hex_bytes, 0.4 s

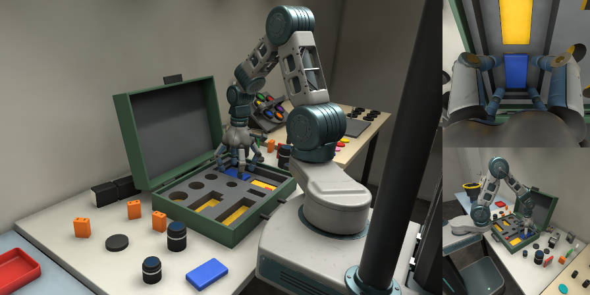R 75 511 1066, 1 100 0, -99 1 -16, 83, tips 0 -51 157, 51 0 157, 0 51 157, -51 0 157. Base. Camera 563, 1 38 93, 100 -4 0

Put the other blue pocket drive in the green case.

85B8297728008008007548007EF80080E8007FF80080D7FE7EF8007FF800800800
